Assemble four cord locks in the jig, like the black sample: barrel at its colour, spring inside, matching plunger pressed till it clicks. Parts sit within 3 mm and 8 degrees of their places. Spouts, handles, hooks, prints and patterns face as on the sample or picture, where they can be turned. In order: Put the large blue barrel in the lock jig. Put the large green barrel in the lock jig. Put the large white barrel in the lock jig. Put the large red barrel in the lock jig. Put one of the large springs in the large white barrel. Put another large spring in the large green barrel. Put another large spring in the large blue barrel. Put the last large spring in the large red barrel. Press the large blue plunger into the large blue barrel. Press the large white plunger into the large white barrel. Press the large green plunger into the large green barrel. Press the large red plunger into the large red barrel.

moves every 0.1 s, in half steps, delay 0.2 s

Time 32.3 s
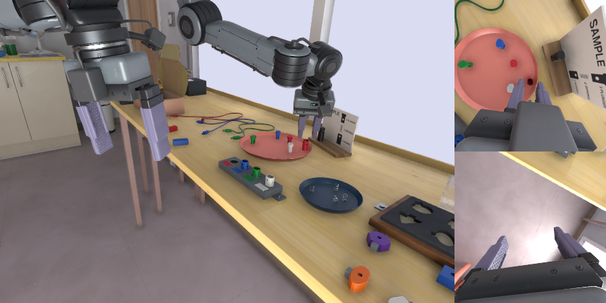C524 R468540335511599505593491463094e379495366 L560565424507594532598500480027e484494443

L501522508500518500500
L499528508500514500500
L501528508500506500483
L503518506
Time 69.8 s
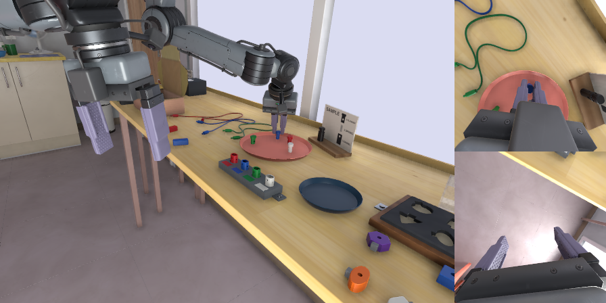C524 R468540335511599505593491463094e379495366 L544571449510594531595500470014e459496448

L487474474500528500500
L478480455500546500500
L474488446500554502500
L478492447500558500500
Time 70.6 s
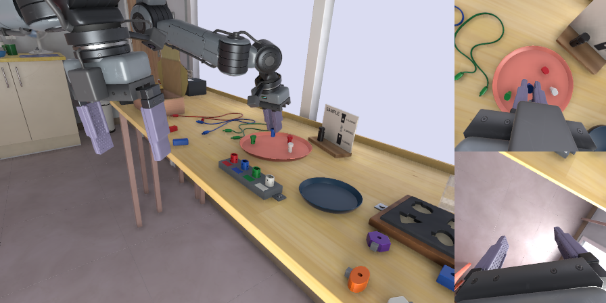C524 R468540335511599505593492463094e379495366 L537564433526594521562500422014e446492458

L477496449498558500500e468488516
L476494447500558500500e475488517
L476494447500558500500e477490508
L474496448498558502500e479490506
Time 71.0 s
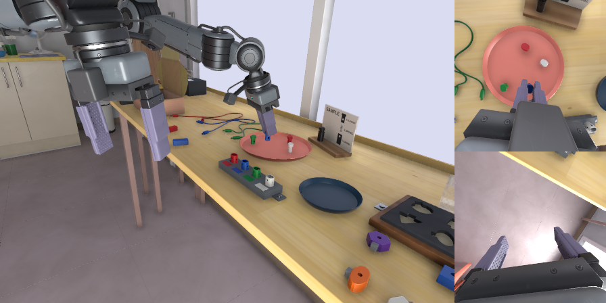C524 R468540335511599505593491463094e379495366 L532563421532595507521500402014e439490461

L474494448498558500500e483492505
L475494450498558500500
L472494448500558500500
L472494448500558500500
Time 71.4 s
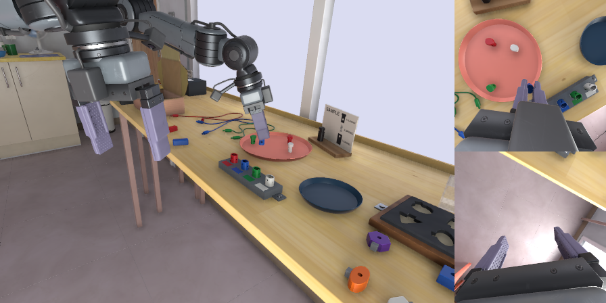C524 R468540335511599505593491463094e379495366 L526562409532595492476500403014e435488462

L473494450498558502500
L473494450498558502500
L470496446500552500500
L473498452500544500500
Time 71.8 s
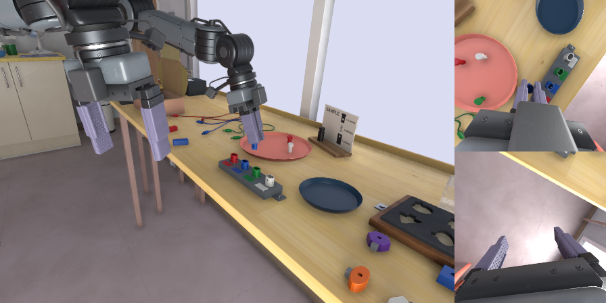C524 R468540335511599505593491463094e379495366 L520560398524595479436500424014e436488461

L480502467500526500500
L488506480500510502500
L495506493
L500502498
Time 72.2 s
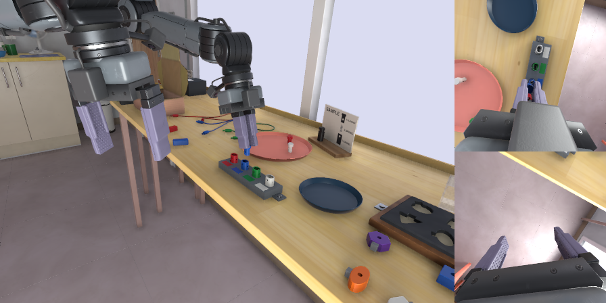C524 R468540335511599505593491463094e379495366 L515560389518595474417500444014e439490461

hold
hold
L500506500
L500512500
L500514500
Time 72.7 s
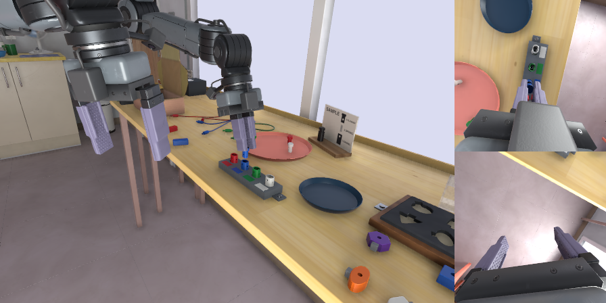C524 R468540335511599505593491463094e379495366 L515561388517595473417500444014e439490461

L500514498
L500516500
L500516500
L500510500
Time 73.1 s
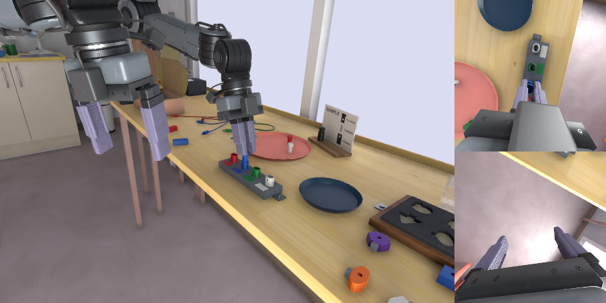C524 R468540335511599505593491463094e379495366 L514564388517595473417499444014e441490461

L500504500
L500502500
L500502500
hold
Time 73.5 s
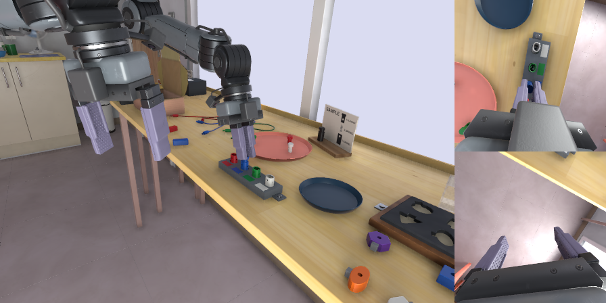C524 R468540335511599505593491463094e379495366 L515566388517595473417500444014e441490461

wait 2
L498506502
L498510502
L496514503500500500500
L496516503
hold
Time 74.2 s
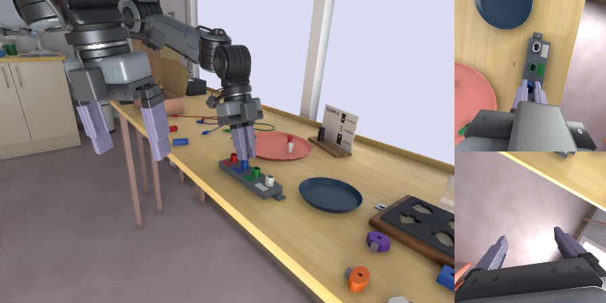C524 R468540335511599505593491463094e379495366 L515566388518595473417500444014e441490462

hold
L495522505
L493526505
L493528507
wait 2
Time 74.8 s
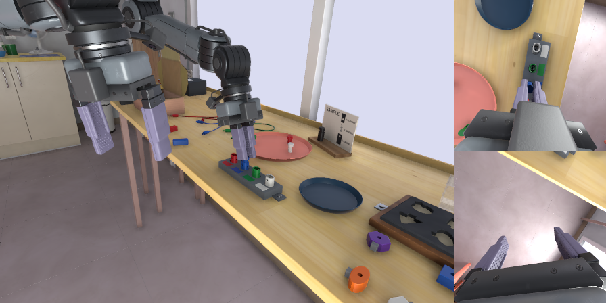C524 R469540335511599505593491463094e379495366 L515566388518594472417500444014e441490462

hold
L494516503
L496506503
L498498500
L498490500
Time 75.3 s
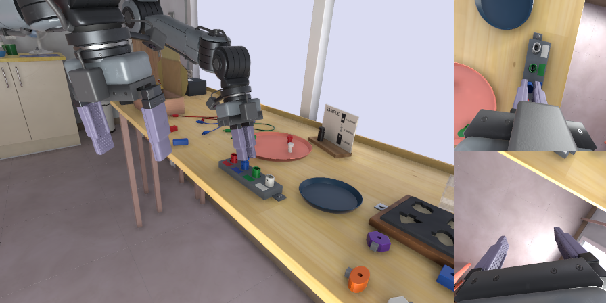C524 R469540335511599505593491463094e379495366 L515566388518594473417500444014e441490462

L500488500
hold
hold
hold
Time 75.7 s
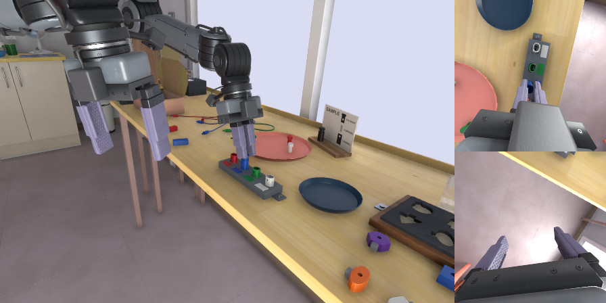C524 R468539335511599505593491463094e379495366 L515565388518595473417500444014e441490461

L500506500
L500510500500500500513
L500508500
L500504500
